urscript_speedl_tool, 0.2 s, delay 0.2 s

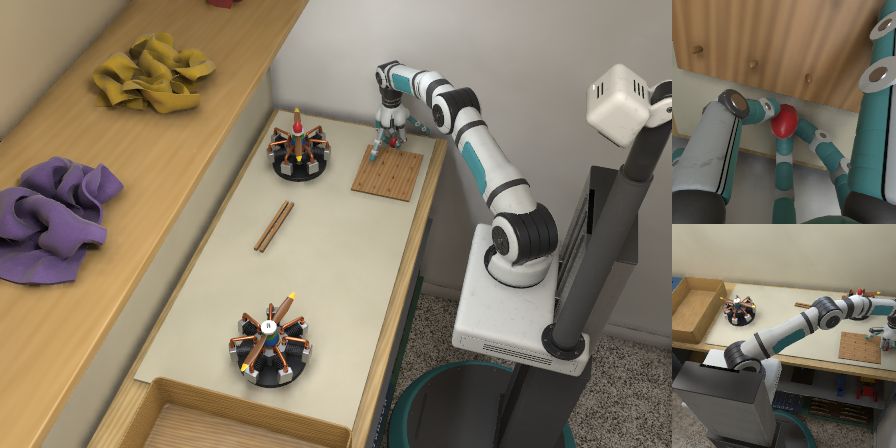R 182 1456 1681, 10 100 -2, -53 7 84, 22, tips 0 -20 146, 105 -34 136, 11 15 147, -11 15 146, -106 -35 135. Base. Camera 1487, 0 74 67, 100 0 0

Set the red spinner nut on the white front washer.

speedl(in_tool([-0.005, -0.008, -0.128, 0.00, 0.00, 0.00]), a=5)
rq_move(243)
set_thumb([0.000, 0.000, 0.000])
set_index([0.000, 0.000, 0.000])
set_middle([0.000, 0.000, 0.000])
set_ring([0.000, 0.000, 0.000])
set_little([0.000, 0.000, 0.000])
set_base([0.000, 0.000, 0.00])
